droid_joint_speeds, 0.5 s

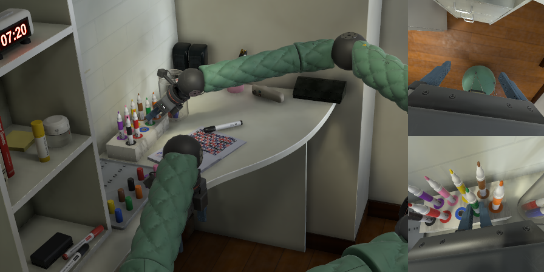R joints 93 49 -98 85 57 -45 49, 1044 -351 833, 76 5 -65, 7 -100 0, 15. L joints 89 53 -80 126 94 -98 73, 613 187 866, 0 0 -100, 0 -100 0, 110. Torso joints 459. Base. Camera 9 1191 1768, 42 -77 -49, -89 -45 -7

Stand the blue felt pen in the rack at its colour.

[0.01, 0.01, 0.00, 0.02, 0.00, -0.01, 0.01, 0.73, 0.00, 0.00, 0.00, 0.00, 0.00, 0.00, 0.00, 0.00, 0.000, 0.000, 0.000, 0.000]
